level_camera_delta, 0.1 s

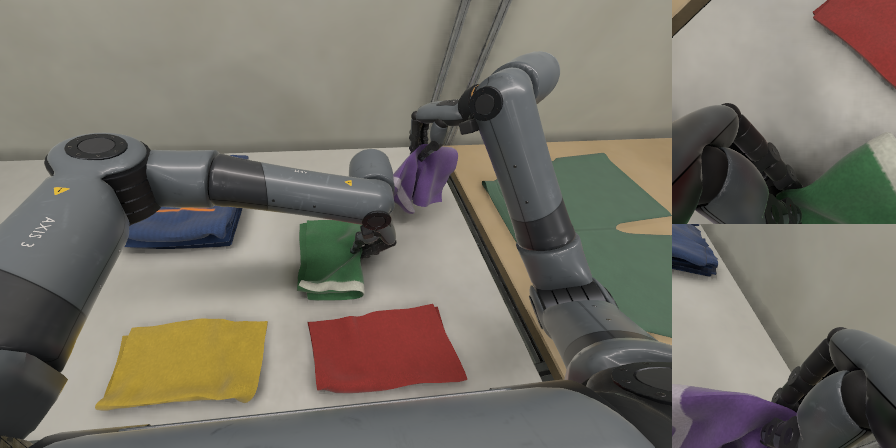R 185 347 481, -7 99 9, -61 -11 79, 1, tips 19 31 123, 24 50 125, 6 48 125, -13 48 121. L 60 508 312, -47 88 -3, -88 -47 -7, 2, tips 13 -30 123, 24 -48 124, 6 -50 125, -13 -48 121. Base. Head -5 52. Camera 1365, 0 79 61, 100 0 0

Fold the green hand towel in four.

R500500500500500500499t503539480i498474486m500486492r500500500 L500500500500500500498t509458480i498523487m500513493r500501500
